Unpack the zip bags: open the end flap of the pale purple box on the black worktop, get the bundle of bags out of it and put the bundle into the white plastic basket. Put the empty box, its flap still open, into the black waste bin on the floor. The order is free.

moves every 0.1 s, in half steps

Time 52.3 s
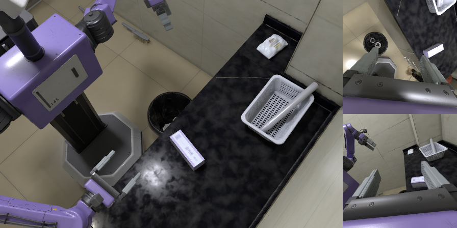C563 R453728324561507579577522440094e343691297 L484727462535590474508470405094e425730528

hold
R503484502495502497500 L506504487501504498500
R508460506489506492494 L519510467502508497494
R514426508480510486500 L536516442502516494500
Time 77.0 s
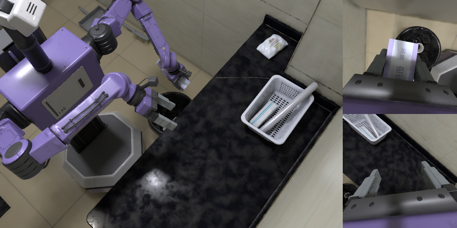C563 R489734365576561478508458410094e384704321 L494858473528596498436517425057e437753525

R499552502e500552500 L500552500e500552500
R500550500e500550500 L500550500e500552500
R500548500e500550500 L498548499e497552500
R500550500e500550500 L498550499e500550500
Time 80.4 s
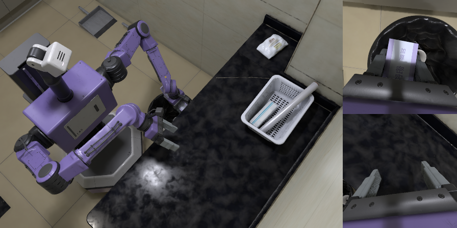C563 R489784365576561478508458410094e384757321 L492921466530594485430511429057e440811523

L478610438465522490500
L475608441471520492500
L473608444476516493500
L470606449482512495500
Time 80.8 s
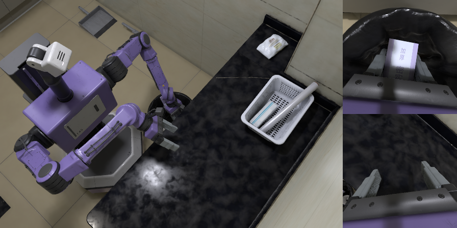C563 R488784365576561478508458410094e384757321 L489940456532588465423503437057e439826518

L469604454486508495500
L467602457491506496500
L469598461494506498500
L475588470496504499500
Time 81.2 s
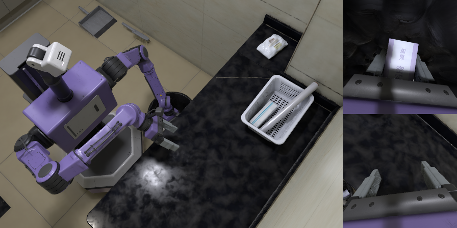C563 R488784365576561478508458410094e384757321 L484956450533585458420501440057e435842508

L484572481
L491552491
L497534498500500500523
L500518500
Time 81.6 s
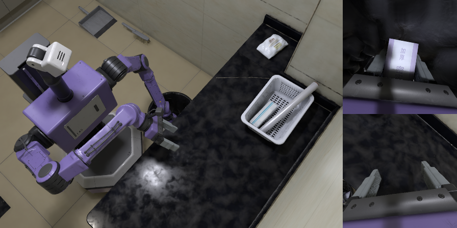C563 R489784365576561478508458410094e384757321 L481968446532584456419500441066e435849501

hold
hold
hold
L500500500
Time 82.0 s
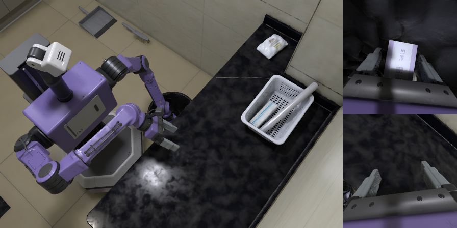C563 R489784365576561478508458410094e384757321 L481969446532584456419500441080e436850500

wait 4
L499502502
hold
hold
hold
L499480502
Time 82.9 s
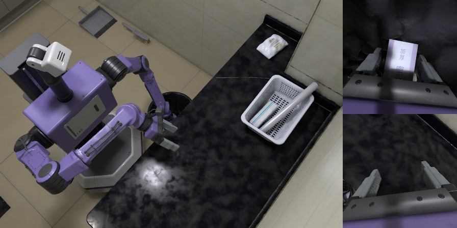C563 R489784365576561478508458410094e384757321 L481970446532584456419500441080e436850500

L498460503
L498432503
L496416502
L494400501503498500500
